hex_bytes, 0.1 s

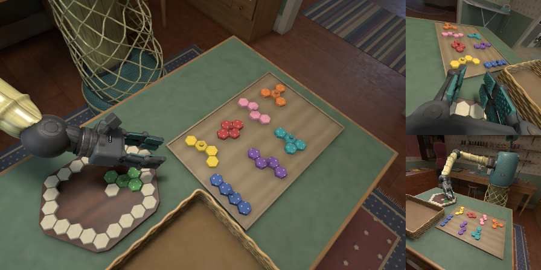R -81 579 298, 84 52 14, 17 0 -99, 40. Camera 676, 6 85 52, 100 -7 0

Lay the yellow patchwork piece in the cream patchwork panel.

88579C8DF8138027F6A58
